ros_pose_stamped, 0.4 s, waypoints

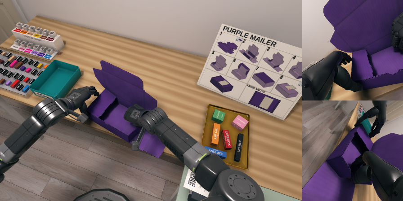R 479 -74 18, 28 -3 -96, 20 98 3, 0, tips 17 44 121, 19 57 125, 4 53 123, -12 53 122, -27 55 109. L 470 124 68, 26 -5 -96, -97 -1 -26, 85, tips 16 3 124, 17 -98 125, 4 -96 125, -12 -96 122, -27 -95 107. Base. Camera 132 -253 754, 54 18 -83, 34 -94 2
right_pose: {position: {x: 0.4785, y: -0.0744, z: 0.0182}, orientation: {x: 0.100, y: 0.985, z: 0.000, w: 0.144}}
right_gripper: {position: 0.0000}
right_thumb: {thumb_x: 0.0169, thumb_y: 0.0439, thumb_z: 0.1212}
right_index: {index_x: 0.0187, index_y: 0.0568, index_z: 0.1248}
right_middle: {middle_x: 0.0043, middle_y: 0.0530, middle_z: 0.1225}
right_ring: {ring_x: -0.0121, ring_y: 0.0526, ring_z: 0.1220}
right_little: {little_x: -0.0269, little_y: 0.0547, little_z: 0.1093}
left_pose: {position: {x: 0.4696, y: 0.1237, z: 0.0678}, orientation: {x: -0.700, y: 0.701, z: -0.110, w: 0.075}}
left_gripper: {position: 0.0848}
left_thumb: {thumb_x: 0.0160, thumb_y: 0.0026, thumb_z: 0.1244}
left_index: {index_x: 0.0165, index_y: -0.0978, index_z: 0.1246}
left_middle: {middle_x: 0.0041, middle_y: -0.0964, middle_z: 0.1250}
left_ring: {ring_x: -0.0122, ring_y: -0.0965, ring_z: 0.1219}
left_little: {little_x: -0.0272, little_y: -0.0955, little_z: 0.1068}
base: {forward: 0.0000, left: 0.0000, turn_left: 0.000}

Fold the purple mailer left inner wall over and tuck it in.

right_pose: {position: {x: 0.4746, y: -0.0768, z: -0.0025}, orientation: {x: 0.096, y: 0.986, z: -0.012, w: 0.134}}
right_thumb: {thumb_x: 0.0173, thumb_y: 0.0609, thumb_z: 0.1130}
right_index: {index_x: 0.0196, index_y: 0.0427, index_z: 0.1196}
right_middle: {middle_x: 0.0044, middle_y: 0.0512, middle_z: 0.1218}
right_ring: {ring_x: -0.0125, ring_y: 0.0529, ring_z: 0.1220}
right_little: {little_x: -0.0271, little_y: 0.0548, little_z: 0.1094}
left_pose: {position: {x: 0.4692, y: 0.1180, z: 0.0575}, orientation: {x: -0.696, y: 0.707, z: -0.103, w: 0.066}}
left_gripper: {position: 0.0706}
left_thumb: {thumb_x: 0.0165, thumb_y: -0.0014, thumb_z: 0.1254}
left_index: {index_x: 0.0243, index_y: -0.0916, index_z: 0.1260}
left_middle: {middle_x: 0.0043, middle_y: -0.0963, middle_z: 0.1250}
left_ring: {ring_x: -0.0122, ring_y: -0.0966, ring_z: 0.1219}
left_little: {little_x: -0.0274, little_y: -0.0968, little_z: 0.1066}
base: {forward: 0.0000, left: -0.0001, turn_left: -0.001}
